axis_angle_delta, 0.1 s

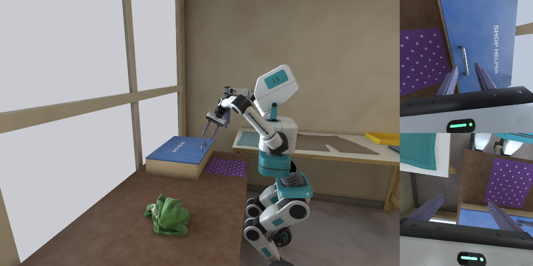R 390 -204 242, 0 0 -100, 0 100 0, 128. L 493 34 202, 42 0 -91, 91 0 42, 50. Base. Camera 181 1442 631, 24 -93 -27, -97 -25 0

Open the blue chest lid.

right position: 0.0 0.0 0.0
left position: 1.7 0.0 -3.8; rotation: 0.49 0.87 -0.04 0.2; gripper: 4.5
base: 0.0 0.0 0.0
